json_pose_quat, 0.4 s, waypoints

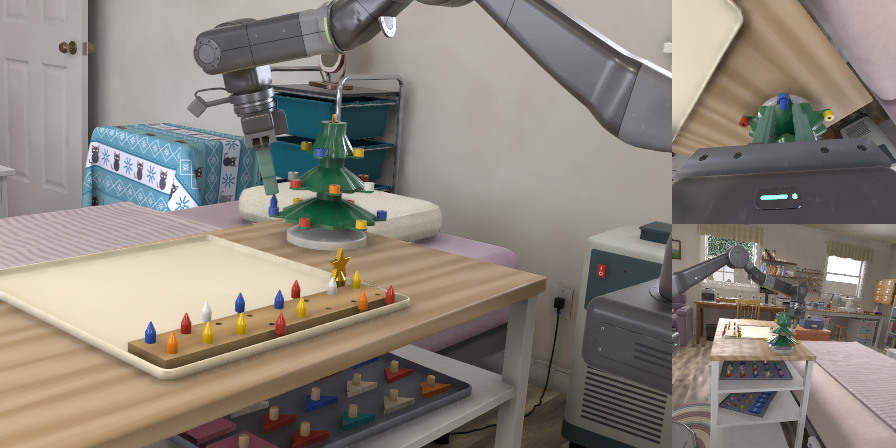R 730 160 888, -15 -20 -97, 80 -60 0, 22. Base. Camera -381 1074 1158, 70 -67 -22, -68 -73 6
{"arm": {"position": [0.730, 0.160, 0.888], "rotation": [0.057, 0.888, 0.444, -0.111], "gripper": 0.022}, "base": [0.000, 0.000, 0.000]}

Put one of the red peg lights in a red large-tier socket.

{"arm": {"position": [0.700, 0.201, 0.918], "rotation": [0.066, 0.847, 0.516, -0.107]}}
